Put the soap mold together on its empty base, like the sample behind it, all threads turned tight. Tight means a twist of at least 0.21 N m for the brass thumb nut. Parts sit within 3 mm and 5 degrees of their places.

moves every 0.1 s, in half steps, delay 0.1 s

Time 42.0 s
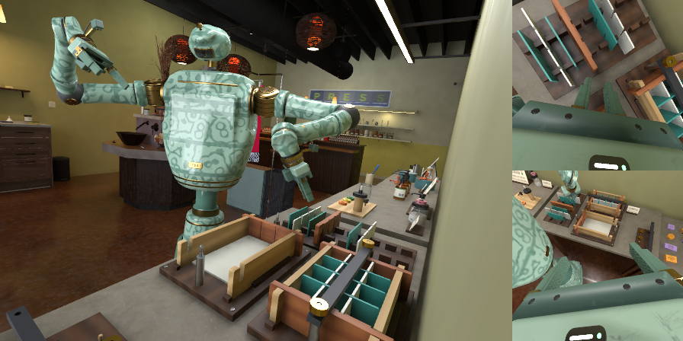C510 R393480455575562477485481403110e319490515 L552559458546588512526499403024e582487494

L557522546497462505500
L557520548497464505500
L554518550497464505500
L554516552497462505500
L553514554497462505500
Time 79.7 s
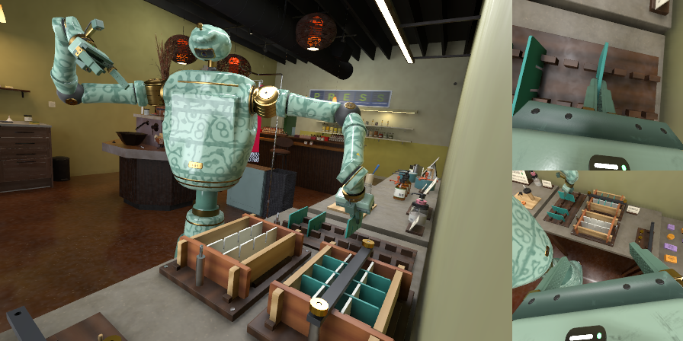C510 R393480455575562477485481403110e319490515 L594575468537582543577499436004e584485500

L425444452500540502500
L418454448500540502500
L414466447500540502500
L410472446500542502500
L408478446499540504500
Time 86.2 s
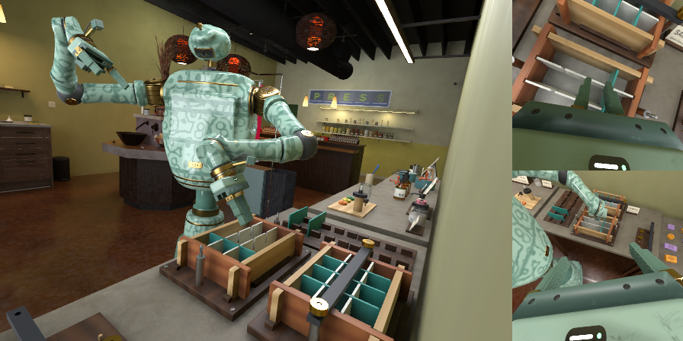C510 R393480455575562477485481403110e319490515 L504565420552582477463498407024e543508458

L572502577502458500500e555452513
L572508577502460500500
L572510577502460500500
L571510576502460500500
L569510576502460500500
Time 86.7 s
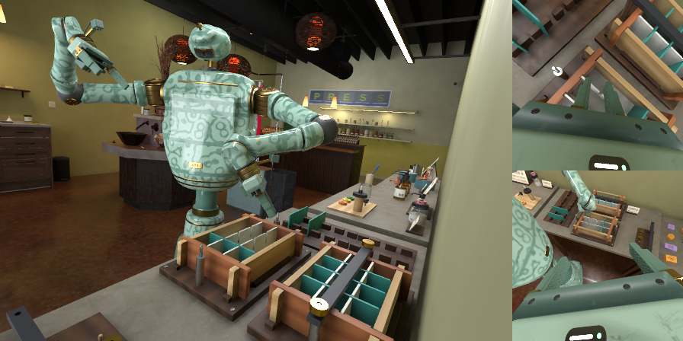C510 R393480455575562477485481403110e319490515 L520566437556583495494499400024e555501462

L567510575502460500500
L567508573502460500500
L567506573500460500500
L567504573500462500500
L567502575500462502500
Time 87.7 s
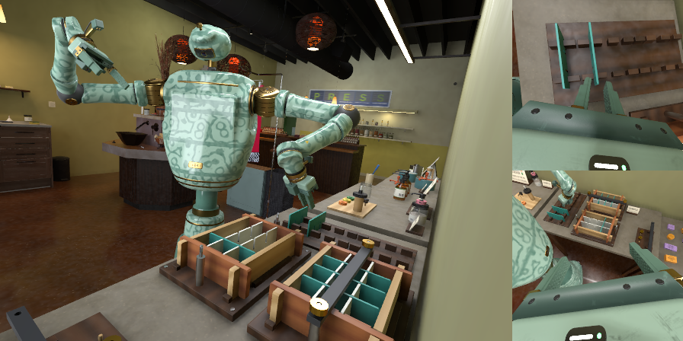C510 R393480455575562477485481403110e319490515 L556569477543584534563500422024e583485499

L557510565500466500500
L547522552500472500500
L535532537500480500500
L520532521500490500500
L506524510500496500500
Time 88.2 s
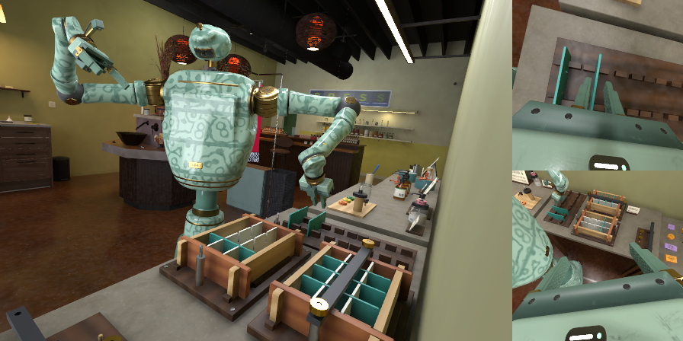C510 R393480455575562477485481403110e319490515 L568573490533584543580500439024e586480508

L500512502
hold
hold
L498518500498500501500
L499536498
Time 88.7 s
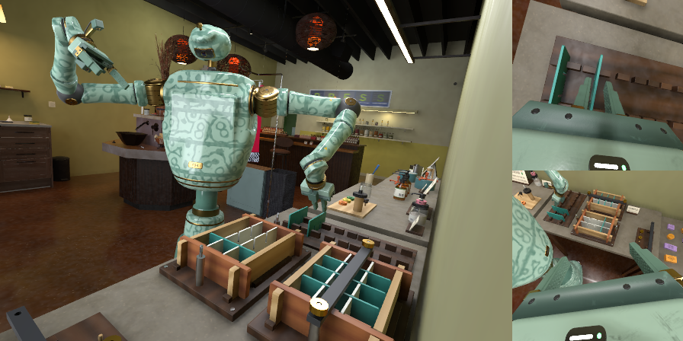C510 R393480455575562477485481403110e319490515 L569577491532584544581500441024e586481507

L499546498
L500546500
L500536502
L500524502
L500512500
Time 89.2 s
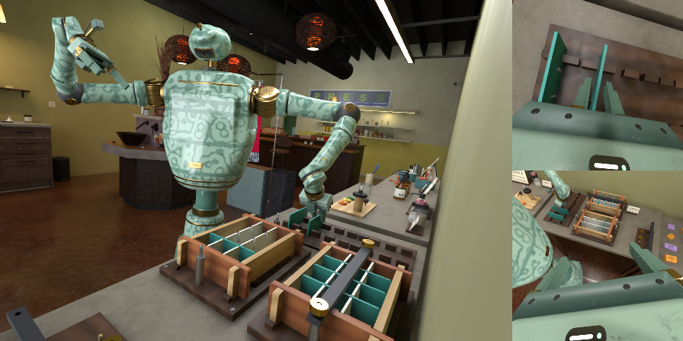C510 R393480455575562477485481403110e319490515 L569588491532584543581500441024e584487501

hold
hold
hold
hold
L500498500500500500476
hold
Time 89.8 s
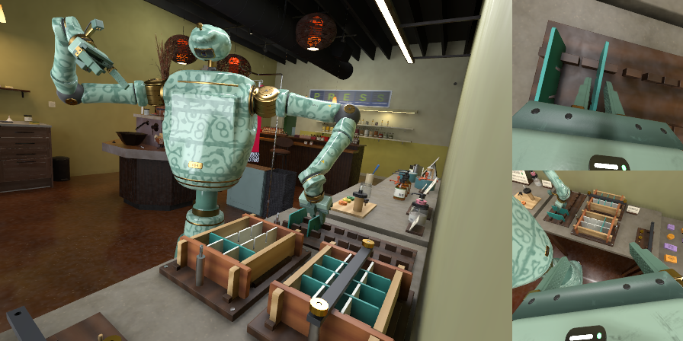C510 R393480455575562477485481403110e319490515 L569589490532585543581500441010e584487501

hold
hold
L500496500
L500476500
L498452500500502500500
L492430492500510500500
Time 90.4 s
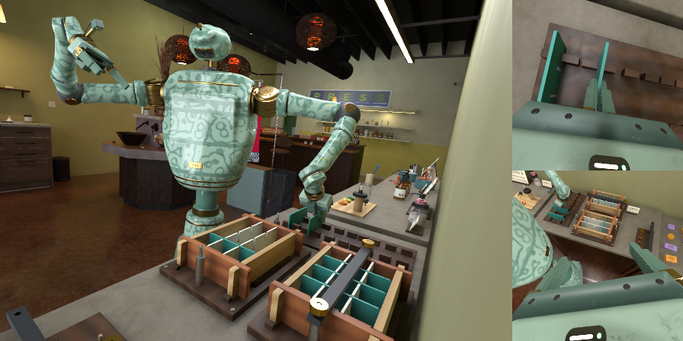C510 R393480455575562477485481403110e319490515 L569586490531585543581500441004e584486501

L484422482500520500500
L472426469500530502500
L463438456500536502500
L455450448500540502500
L449460445500540502500
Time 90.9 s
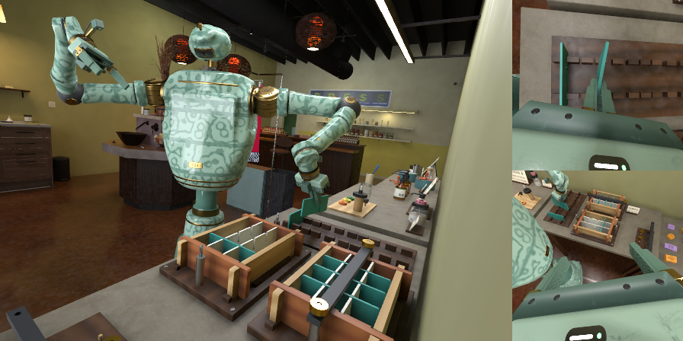C510 R393480455575562477485481403110e319490515 L561567481541586532562500421004e585481504

L446468440498540501500
L444472440498540501500
L442478439500540502500
L441482437500540502500
L441486437500540502500
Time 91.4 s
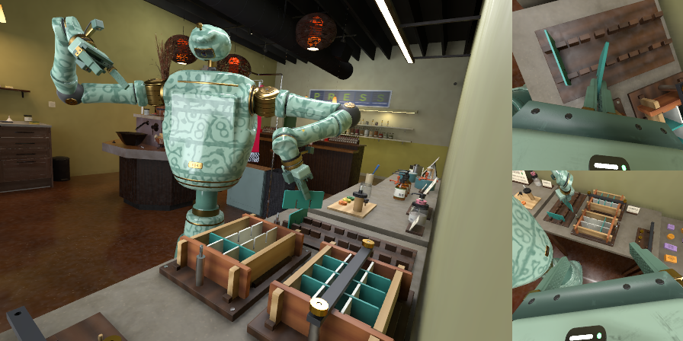C510 R393480455575562477485481403110e319490515 L546560466548587515530500405004e580489491

L441488437499540504500
L441492437499538504500
L439494436500538502500e462516442
L438496438500540502500
L439496436499540504500
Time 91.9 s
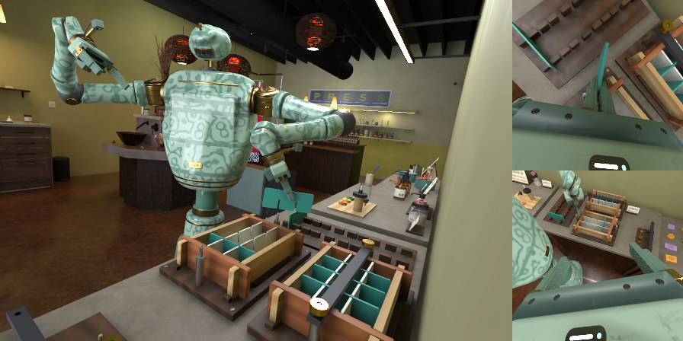C510 R393480455575562476485481403110e319490515 L532558451549587499499500400004e573494479

L438498438499540504500
L438500438499540504500
L438504438500538502500
L436508438499538504500
L438510440499538504500
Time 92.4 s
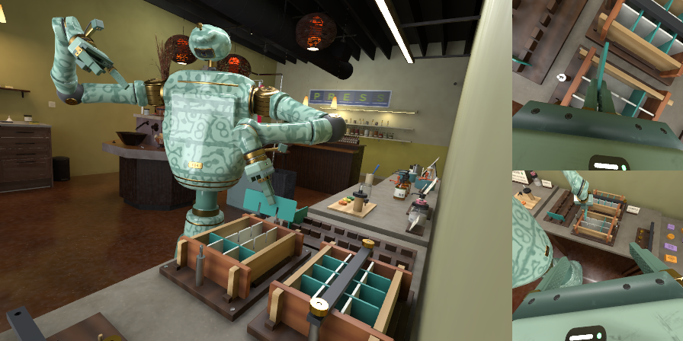C510 R393480455575562477485481403110e319490515 L514558432542589482460500408004e559501466

L443512446500536502500
L451518454500528502500
L460524462500520502500
L475524476500512502500
L492520492
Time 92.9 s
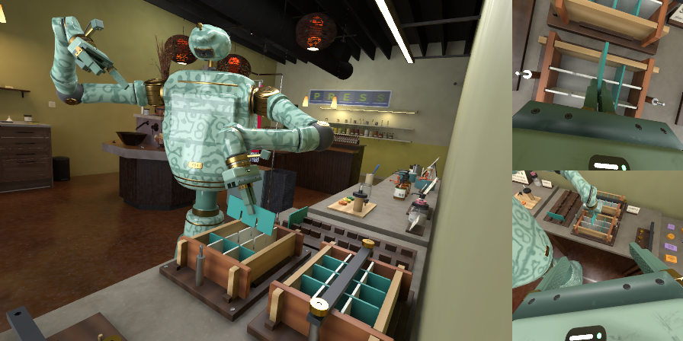C510 R393480455575562477485481403110e319490515 L503563421536589473441500419004e550508461

L500510500
hold
hold
hold
L501508502
L501516502500498500500
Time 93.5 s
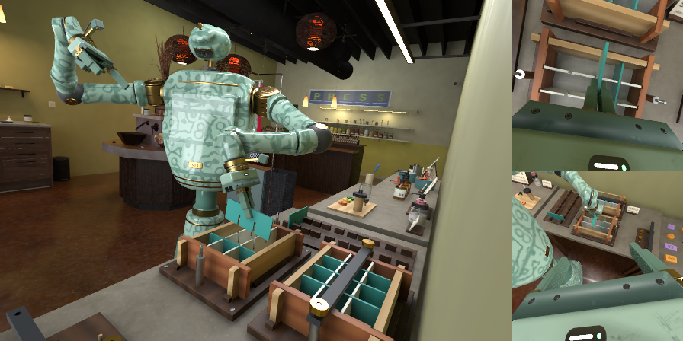C510 R393480455575562477485481403110e319490515 L503565421536589473441499420004e550509462

L501522502
L500520500
L502514499
L504508499
L504504499
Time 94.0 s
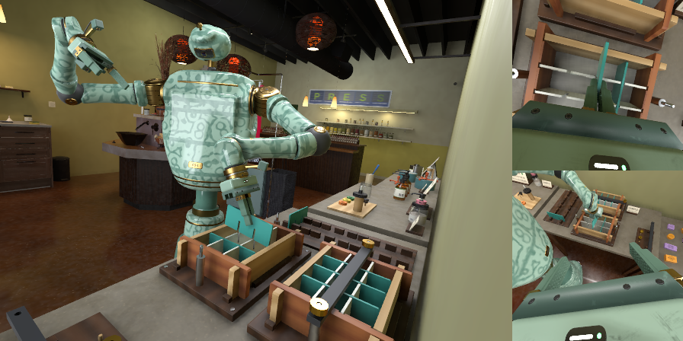C510 R393480455575562477485481403110e319490515 L503569421536589473441499419004e550511463

L502504500499500498500
L500506500496500493500
L498512501492500490500
L495522505492500490500
L495532505494500492500
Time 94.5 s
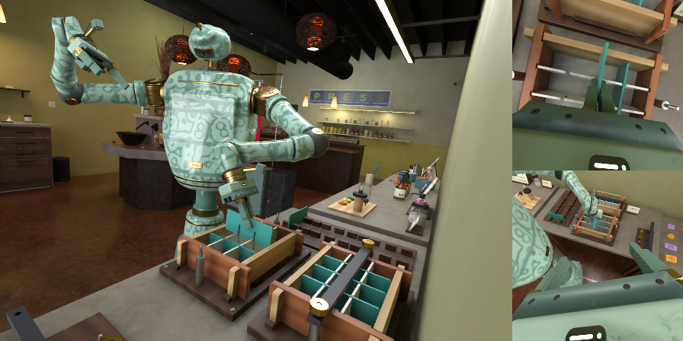C510 R393480455575562477485481403110e319490515 L503572421541586470441499419004e548512462

L497540503
L498542501
L500540502
L500536502
L500526502
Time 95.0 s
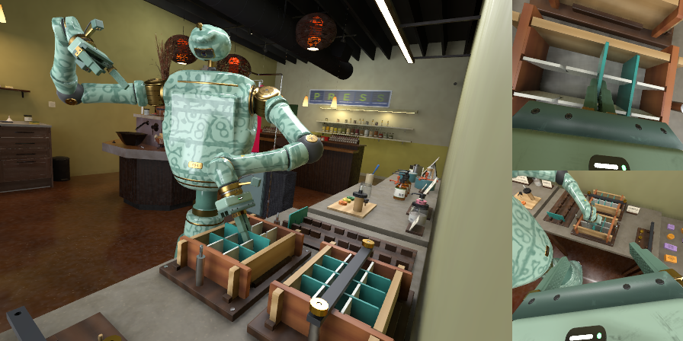C510 R393480455575562477485481403110e319490515 L502583421543585468442499419004e544519464

L500516502
L500508500
hold
L502504500500500500500
hold
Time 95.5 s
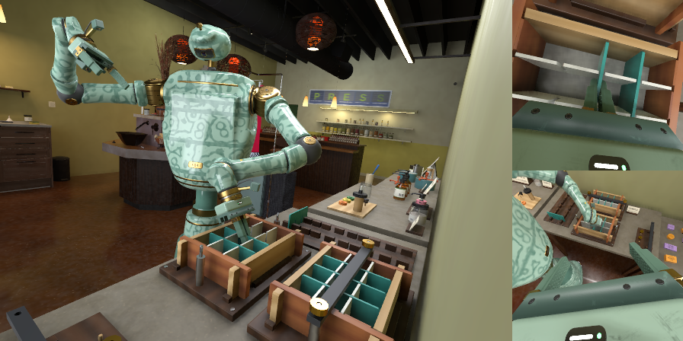C510 R393480455575562476485481403110e319490515 L502585421543584468441499419004e544519464

hold
L502504500500500500520
hold
L500504500
hold
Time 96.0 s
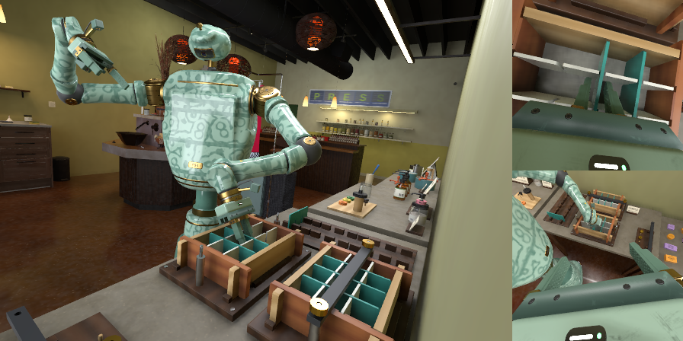C510 R393480455575562477485481403110e319490515 L502586421543584468441499419024e544520464

L500492502
L501468502
L503442503500496500500
L511426515500486500500
L522422530500474500500
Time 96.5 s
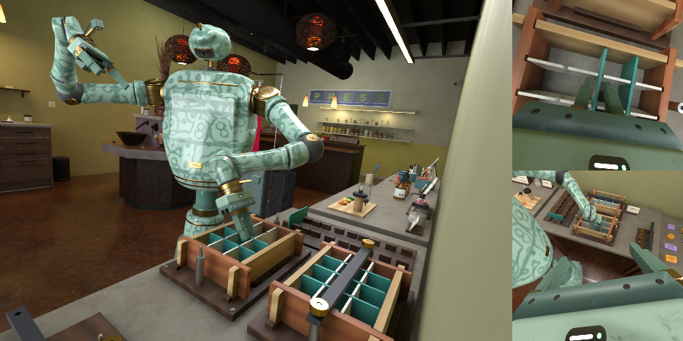C510 R393480455575562477485481403110e319490515 L503576422544584469445499417024e546516463

L532438547500464500500
L542456559500460500500
L546474568502460500500
L549486573502462499500
L550496575502460499500
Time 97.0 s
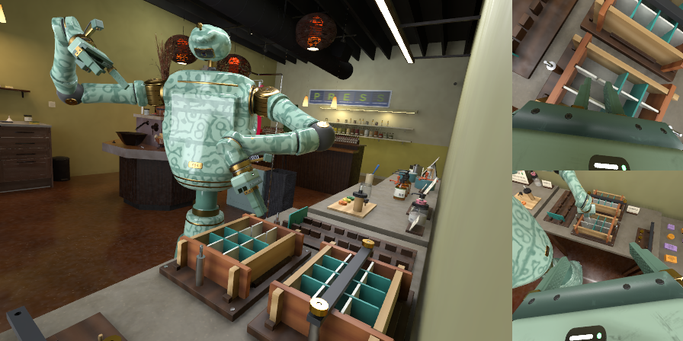C510 R393480455575562477485481403110e319490515 L512565436550585483471499404024e552507463

L548502575500460498500
L548506575500460500500
L548506577502460500500e541490534
L548508577502460500500
L546506575502462500500
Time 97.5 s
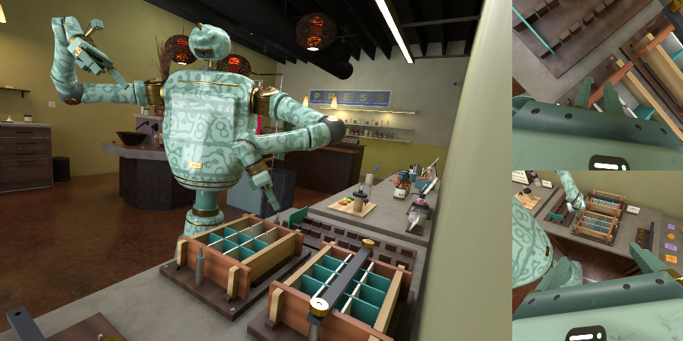C510 R393480455575562477485481403110e319490515 L524566455553585502505499400024e562501469

L546504575500462500500
L546504575500462498500
L544502574502462499500
L544500574502462500500
L544498574500462500500
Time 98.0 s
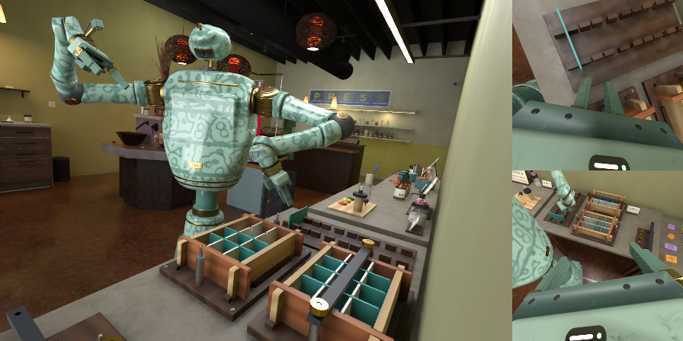C510 R393480455575562477485481403110e319490515 L536567474549585520538499408024e573497481

L544498574500462500500
L543500572500462500500
L543502572500462500500
L539508569500462500500
L536518564502466500500
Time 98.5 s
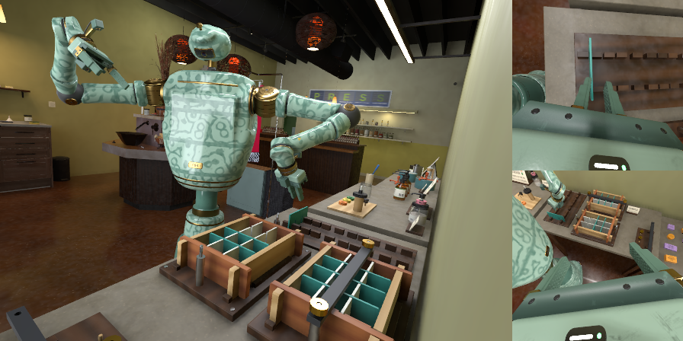C510 R393480455575562477485481403110e319490515 L547568493539585535567499426024e583487498

L529530550502472500500
L521536534500480500500
L510532519500488500500
L503524507
L500512502
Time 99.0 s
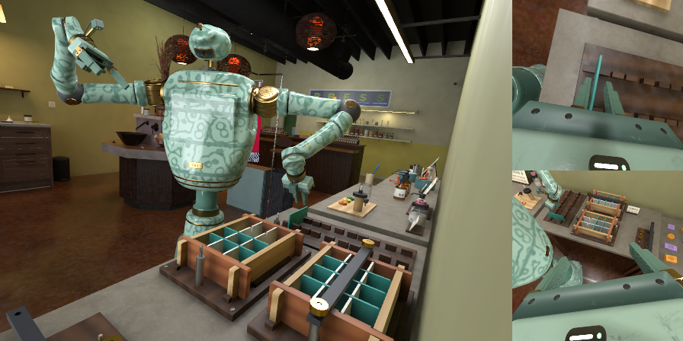C510 R393480455575562477485481403110e319490515 L553576502532585542581500441024e585483504

L500504500
L500500500
hold
L500502500
L498518500
L498536500498498501500
L498544500
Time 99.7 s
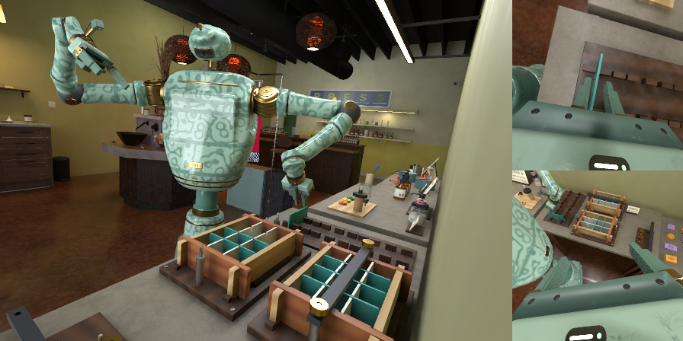C510 R393480455575562477485481403110e319490515 L552580502531585542580500441024e584486502

L500544500
L500536500
L500524500
L500512500
hold
